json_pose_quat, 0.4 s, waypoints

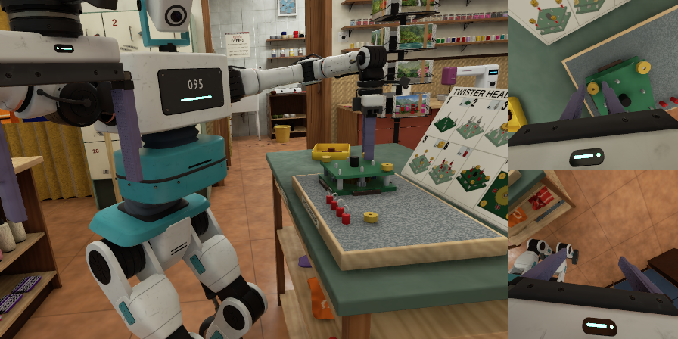R 330 -386 219, 0 0 -100, 0 -100 0, 128. L 446 356 101, 0 0 -100, 40 -92 0, 42. Base. Camera 707 -564 333, -56 78 -28, 82 57 -6
{"right": {"position": [0.330, -0.386, 0.219], "rotation": [0.000, 1.000, -0.001, 0.000], "gripper": 0.128}, "left": {"position": [0.446, 0.356, 0.101], "rotation": [0.001, 0.979, 0.205, -0.002], "gripper": 0.042}, "base": [0.000, 0.000, 0.000]}

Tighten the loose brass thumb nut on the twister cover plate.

{"right": {"position": [0.330, -0.386, 0.218]}, "left": {"position": [0.446, 0.357, 0.101], "rotation": [-0.002, 0.781, 0.624, -0.002], "gripper": 0.002}}
